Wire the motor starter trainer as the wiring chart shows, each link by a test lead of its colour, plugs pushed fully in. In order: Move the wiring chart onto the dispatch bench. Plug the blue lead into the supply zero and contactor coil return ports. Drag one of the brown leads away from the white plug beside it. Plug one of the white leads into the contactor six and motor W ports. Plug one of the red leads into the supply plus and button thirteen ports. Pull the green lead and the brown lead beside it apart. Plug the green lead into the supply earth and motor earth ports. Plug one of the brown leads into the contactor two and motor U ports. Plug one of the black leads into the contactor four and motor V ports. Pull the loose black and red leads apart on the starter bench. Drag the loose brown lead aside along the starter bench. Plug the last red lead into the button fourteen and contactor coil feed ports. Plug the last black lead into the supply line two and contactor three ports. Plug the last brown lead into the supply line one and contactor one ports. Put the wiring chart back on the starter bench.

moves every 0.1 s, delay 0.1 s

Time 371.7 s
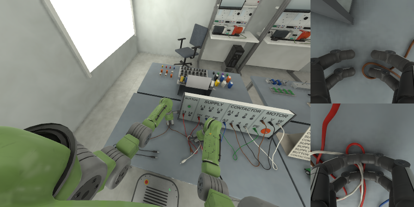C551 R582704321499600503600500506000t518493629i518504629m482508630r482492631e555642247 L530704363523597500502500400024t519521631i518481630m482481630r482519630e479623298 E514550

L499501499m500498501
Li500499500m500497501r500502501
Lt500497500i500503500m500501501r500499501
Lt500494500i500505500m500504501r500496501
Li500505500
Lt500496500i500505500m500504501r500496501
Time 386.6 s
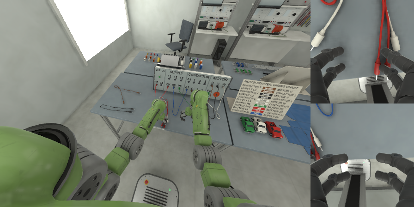C551 R560674349500600500596500474046t518469631i518531631m482531631r482469631e552628273 L506699362506599513591500459068t518542644i518458644m482458644r482543644e469624285 E514550

L493502501
L492502502r500497501
L492503503496500503500r500495501
L494505505489500506500
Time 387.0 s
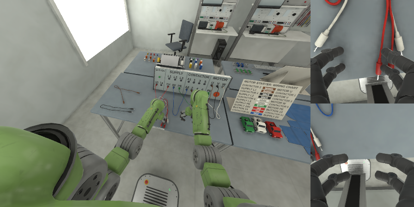C551 R560674349500600500596500474046t518469631i518531631m482531631r482469631e552628274 L504699363506599512591499460068t518542644i518458644m482458644r482546643e468624286 E514550

L496505505488500506500r500493501
hold
Lr500499500
hold
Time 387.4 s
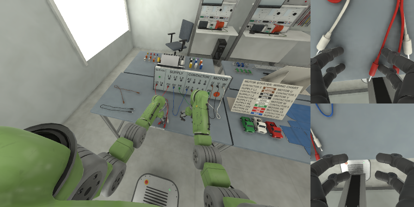C551 R560674348500600500596500474046t518469631i518531631m482531631r482469631e552628273 L503701364500600500591500460068t518542644i518458644m482458644r482540644e472620295 E514550

Lr500502500
hold
hold
hold
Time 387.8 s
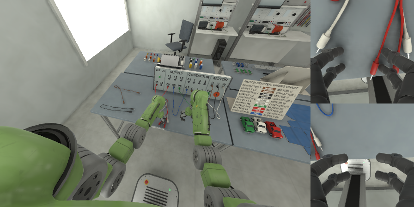C551 R560673349500600500596500474046t518469631i518531631m482531631r482469631e552628273 L503701364500600500591500460068t518542644i518458644m482458644r482542644e472620295 E514550

hold
hold
hold
L499502498500501500500t500497496i500503496m500503496r500498496
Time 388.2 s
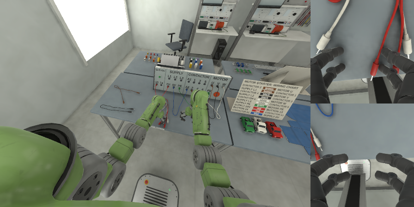C551 R560674348500600500596500474046t518469631i518531631m482531631r482469631e552628273 L503701364500600500591500459068t518542644i518458644m482458644r482542644e472620295 E514550

L499505498t500493492i500509489m500508489r500492489
L500507498t500488488i500512488m500512487r500489487
L500508499t500490491i500511492m500511491r500489491
L500507499i500510496m500510496r500490496
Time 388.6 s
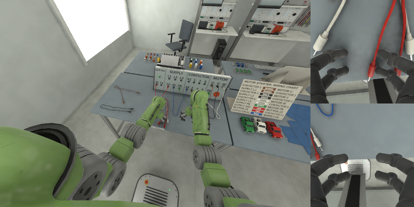C551 R560674349500600500596500474046t518469631i518531631m482531631r482469631e552628273 L503703364500600500591500459046t518532634i518469633m482469633r482531633e472620295 E514550

L499504499i500509499m500510499r500490499
L499502498t500497500i500512500m500512500r500488500
Lt500494500i500512500m500512500r500488500
Lt500491500i500507500m500507500r500490500
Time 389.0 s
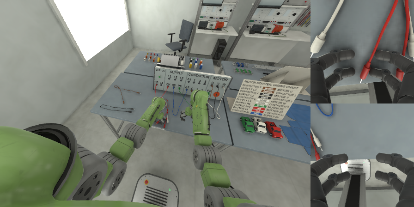C551 R560674349500600500596500474046t518469631i518531631m482531631r482469631e552628273 L503705364500600500591500459029t518527631i518482631m482482631r482519631e472621296 E514550

Lt500489500i500505500m500505500r500495500
Lt500490500i500504500m500501500r500500499
Lt500500499i500502499m500502499r500498499
Lt500500498i500508497m500509497r500491497
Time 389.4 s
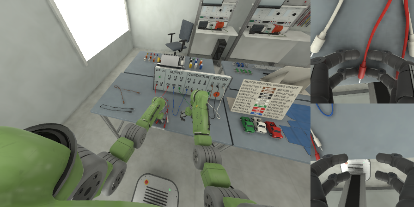C551 R560674349500600500596500474046t518469631i518531631m482531631r482469631e552628273 L503705364500600500591500459009t518514631i518489631m482486631r482514630e472621296 E514550

L500498499t500496496i500512493m500514493r500485493
L500494499t500492496i500514492m500517491r500483491
L500486499500500500500t500493497m500517491r500483491
L500475499i500508496m500517491r500482491
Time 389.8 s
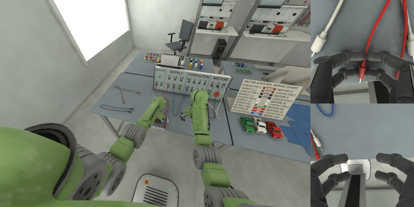C551 R560674349500600500596500474046t518469631i518531631m482531631r482469631e552628273 L503704364500600500591500459000t518512628i518497626m482488630r482511630e472621295 E514550

R499499498 L497467503t500495498i500509496m500518491
R498499498 L491462510500498500500t500494497r500482490
R488502499 L482462520499496500500i500510495m500519490r500481490
R469506500500501499500 L474467530499495500500t500493497
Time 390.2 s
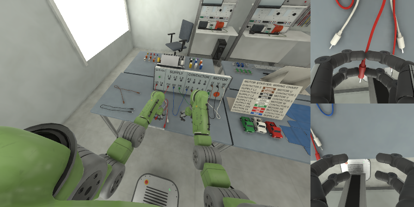C551 R559674349500600500596500473046t518469631i518531631m482531631r482469631e552628273 L500690367500600501592500460000t518512628i518498628m482488631r482511631e471616295 E514550

R454509501 L470470537500494500500i500510494m500520489
R448510501500501500500e489501501 L468471539500493501500r500480489e493484532
R448510500e490498501 L473476531500495501500t500492496e493490527
R449510499500501500500e490497501 L486486515500497500500i500511493e496496515
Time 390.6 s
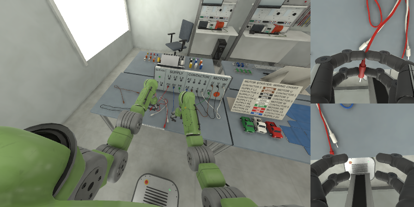C551 R541678349500600500596500472046t518469631i518531631m482531631r482469631e546629273 L488678382500600500595500469000t518512629i518498628m482488632r482511632e468608306 E514550

R449510499500501500500 L496495502
R450509498500501500500 Lm500521488r500479488
R459508498
R478504499 Lt500492495
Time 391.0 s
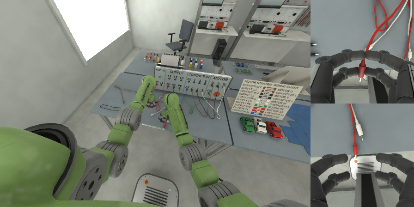C551 R519682349501600499596499471046t518469631i518531631m482531631r482469631e537628274 L486675384500600500595500470000t518512630i518498629m482488632r482511633e467607310 E514550

hold
hold
hold
hold
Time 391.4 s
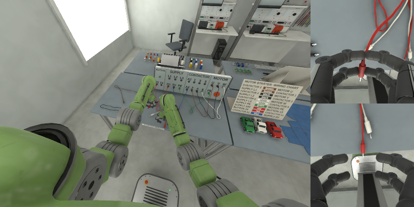C551 R516683349501600499596499471046t518469631i518531631m482531631r482469631e535628275 L486676384500600500595500470000t518511630i518498629m482488633r482511633e467607309 E514550

hold
R501499498 L501499498
hold
R502499499
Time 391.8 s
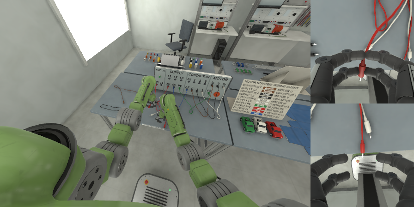C551 R516682349501600499596499471046t518469631i518531631m482531631r482469631e535628275 L486676384500600500595500470000t518511630i518498629m482488633r482511633e467607309 E514550

hold
hold
hold
Lt500492495
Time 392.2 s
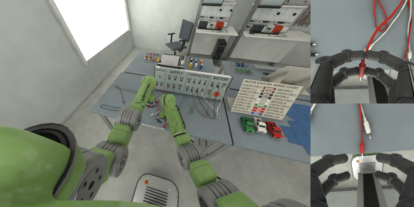C551 R517682349501600499596499471046t518469631i518531631m482531631r482469631e535628275 L486676384500600500595500470000t518511630i518498629m482488633r482510633e467607309 E514550

L500499498
Li500512492
hold
Rt500499501i500501501m500501501r500498501
Rt500495506i500507508m500507508r500493508 L492499501
Rt500491511i500510512m500511513r500489513 L478499504
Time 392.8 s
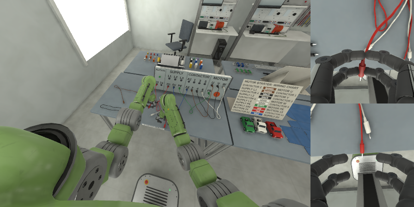C551 R517682349501600499596499471046t518469631i518531631m482531631r482469631e535628275 L486676384500600500595500470000t519511630i518498629m482488633r482510633e467608309 E514550

Rt500492510i500508510 L477499504
Ri500504505 L487499502
R496505504503501500500t500496503i500501502
R492513513507501499500t500499501 Lr500479487
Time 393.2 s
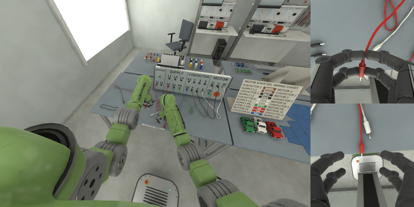C551 R517682349501600499596499471066t519460643i518542643m482542643r482458643e536628274 L479676386500600500595500470000t519512630i518498629m482488633r482510633e464607310 E514550

R489520518509500498500t500501499
R488524518510500497500t500500499
R491524512508500498500t500499500
R496522505
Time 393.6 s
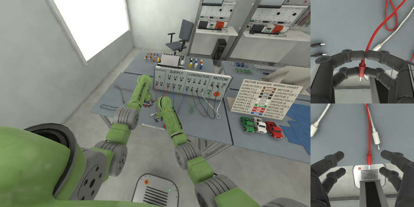C551 R512690356504599509595499470067t519459643i518542644m482542644r482458644e533629276 L479676386500600500595500470000t519512630i518498629m482488633r482510633e464607310 E514550

R499517500
R500511499 L501498498
R500506499
R499504499 Li500512493
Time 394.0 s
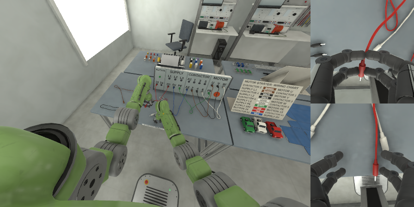C551 R511698358505599513595499470068t519458644i518542644m482542644r482458644e532631276 L479676386500600500595500470000t519512630i518498629m482488633r482510633e464607310 E514550

R498503499
R497501500
R495500501 Lt500491494
R494499501
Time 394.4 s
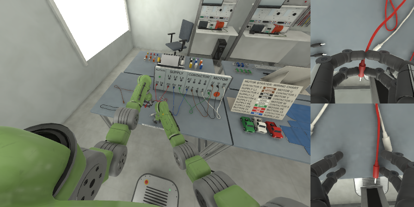C551 R510700358504599513595500470068t519458644i518542644m482542644r482458644e532631276 L479676386500600500595500470000t519512630i518498629m482488633r482510633e464607310 E514550

R495501502496500502500
R496502505489500504500 Lm500522487
R498501505488500504500
hold
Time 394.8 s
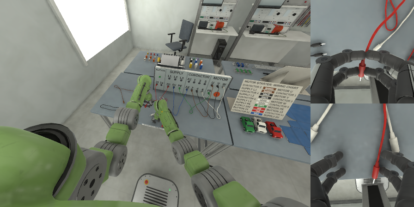C551 R508700360502600506595500470068t519458644i518542644m482542644r482458644e530625283 L479675386500600500595500470000t519512631i518498629m482489633r482510633e464607311 E514550

R500499499498500501500
hold
hold
hold
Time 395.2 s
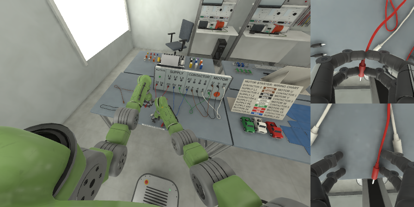C551 R507701360500600500595500470069t519458644i518542644m482542644r482458644e529621287 L479676386500600500595500470000t519512631i518498629m482489633r482510633e464607310 E514550

R501503498t500503496i500497496m500497496r500503496
R501506499t500507492i500491489m500491489r500509489
R501508499t500512488i500488488m500488488r500512488
R501508498t500510491i500489492m500489492r500511492
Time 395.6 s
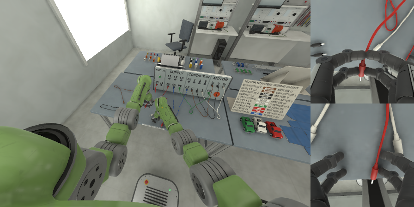C551 R507702360500600500595500470060t519461640i518538639m482537639r482463639e529621288 L479676386500600500595500470000t519512631i518498629m482489633r482510633e464607310 E514550

R501507497t500506495i500490496m500490496r500510496
R501505498i500491499m500490499r500510499
R502503497t500503500i500488500m500488500r500512500
R502502497t500506500i500488500m500488500r500512500
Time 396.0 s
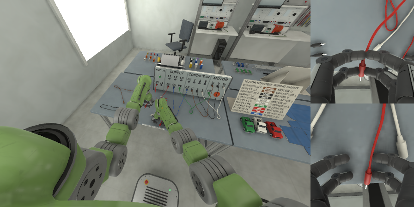C551 R507704361500600500595500470036t519472630i518524630m482524630r482476630e529620289 L479676386500600500595500470000t519512631i518498629m482489633r482510633e464607310 E514550

Rt500509500i500489500m500490500r500510500
Rt500511500i500495500m500495500r500505500
Rt500510500i500497500m500501500r500499500
Rt500503500i500499500m500499500r500501500
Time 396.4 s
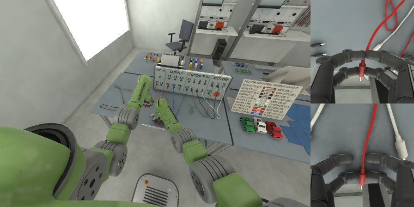C551 R507704361500600500595500470015t519481630i518512630m482513630r482487630e529620289 L479676386500600500595500470000t519512631i518499628m482489633r482510633e464607310 E514550

Rt500499498i500493497m500492497r500508497
R501499497t500503497i500487494m500486494r500514494
R501494497t500506496i500485492m500483492r500517492
R501484498t500506497r500517491
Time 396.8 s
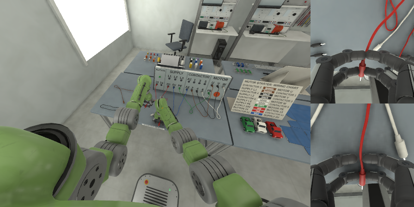C551 R507705360500600500595500470004t519486628i518506628m482512630r482488630e529620289 L479676386500600500595500470000t519512631i518499628m482489633r482510633e464607310 E514550

R502469498t500505498i500491495m500483491r500518491
R507461496500506500500 L500495496500507500500
R517461493500518500500t500506498i500490495m500482491r500519490 L500490492501520500500
R527466490500529500500 L500485490501531500500
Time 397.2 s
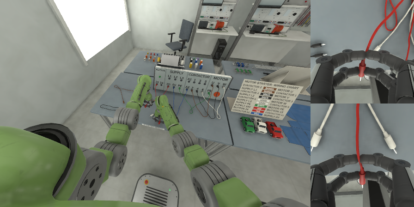C551 R508694360500600500595500467000t519487628i518503627m482511631r482488631e531622285 L479675386500600499594500467000t519512631i518499628m482489633r482510633e464607310 E514550

R534471488499536500500 L499483489500537501500
R537474487499539500500t500507497i500489494m500481490r500520489 L499482489500539501500
R537476487499540500500 L499483489499539500500
R537476487499540499500m500481489 L499482489499539500500e499503496
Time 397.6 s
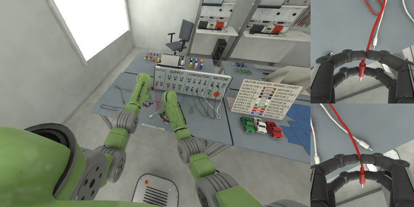C551 R521682356499600501569501428000t519488629i518503628m482511632r482488632e537626279 L478669382500600501567501425000t519512631i518499628m482489633r482510633e463609306 E514550

R537475487499540499500t500508496r500521488 L498482489500539500500
R537475487499540500500i500488493 L498482488500539500500
R537475487499540500500m500480489 L499482488499539500500
R537476487499540500500 L499482489499539501500
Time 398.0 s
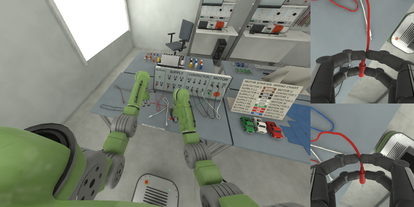C551 R536672351499600501519501402000t519488629i518503629m482511632r482488632e543627275 L478662378500600501516501401000t519512631i518499628m482489633r482510633e463610302 E514550

R537476487499540500500 L499482490499539501500
R537476488499540500500m500480488 L498482489500539500500
R537475488499540499500 L498483489500539500500
R537475487498540499500 L498483489499539500500
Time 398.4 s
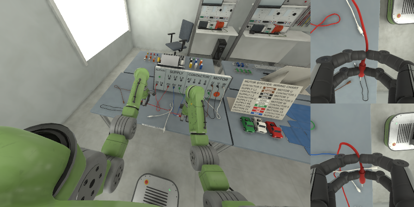C551 R551662346499600501463501407000t519488629i518502629m482510632r482488633e549626272 L477654374500600501460501408000t519512631i518499628m482489633r482510633e462609300 E514550

R536475487499540500500 L498482489499539501500
R536475487499540500500 L498482489500538501500
R536475487499540500500 L499482489500539500500
R537475487499539500500 L498482489499539500500
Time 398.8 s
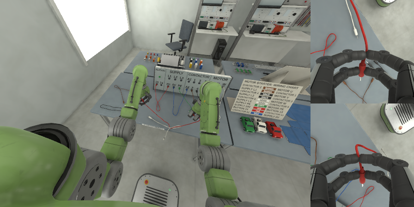C551 R566652341499600501418500443000t519489629i518501629m482510632r482488633e555617269 L476647370500600501417500444000t519512631i518499628m482489633r482510633e462608297 E514550

R536476487499539499500 L498482489499539500500
R529480489500532499500 L498486491499531500500
R515489494500517500500 L499492495500517500500
hold
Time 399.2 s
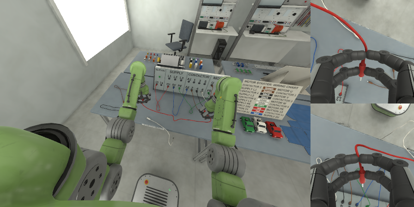C551 R580642337500600501400500493000t519489629i518501629m482510632r482488633e560608267 L475640366500600500400500495000t519512631i518499628m482489633r482510633e461606295 E514550

R499499499e499491499 Le501487499
L499500499499499501500
hold
R500499498500500499500
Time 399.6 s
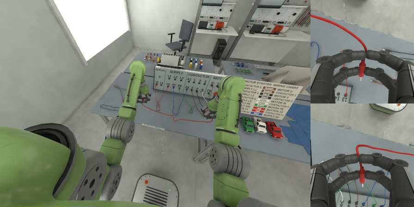C551 R581641336499600500400499497000t519489629i518501629m482510632r482488633e560605266 L475640366500600500400500499000t519512631i518499628m482489633r482510633e461605295 E514550

hold
hold
Lr500478487
hold
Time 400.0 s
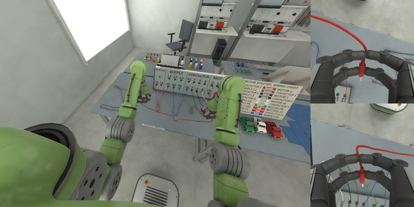C551 R581641336500600500400500497000t519489629i518501629m482510632r482488633e560605266 L475640366499600500400499499000t519512631i518499628m482489633r482510633e461605295 E514550

R498500500 L499499500
Le498489497
L499500499
Le498490496
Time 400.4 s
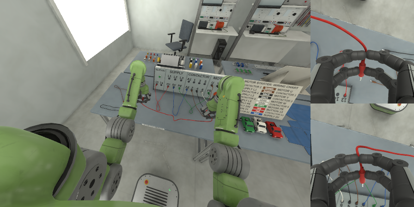C551 R581642336500600500400500497000t519489629i518501629m482510632r482488633e560605266 L475640366499600500400499499000t519512631i518499628m482489633r482510633e461605295 E514550

R499499498 L499499498
hold
R505495497500506500500 L499496497500506499500
R519486493500520500500 L498490494500520499500
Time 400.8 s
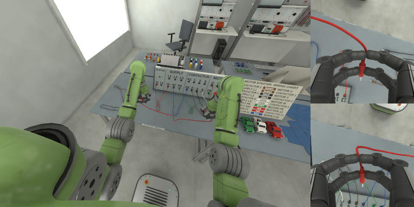C551 R581642336500600500400500497000t519489629i518501629m482510632r482488633e560605266 L475640366499600500400499499000t519512631i518499628m482489633r482510633e461605295 E514550

R526482491500526500500 L498486492501527499500
R517487494500517500500 L499490493500518500500
R505495497500506500500
Rr500522487
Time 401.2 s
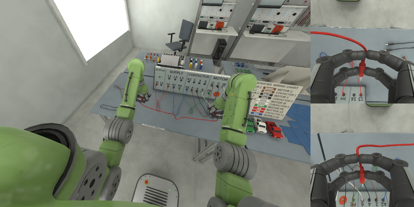C551 R588636334500600500403500524000t519489629i518501629m482510632r482488633e563602266 L475636364501600500403500526000t519512631i518499628m482489633r482510633e460602293 E514550

L499500500500500500500
hold
Rt500508496 L499500499
hold
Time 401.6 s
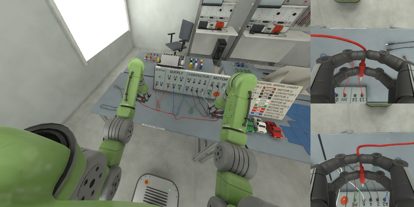C551 R589636334500600500403500525000t519489629i518501628m482510632r482488633e563602266 L475636364500600500404500527000t519512631i518499628m482489633r482510633e460601293 E514550

Ri500489493
hold
Rm500479488
hold
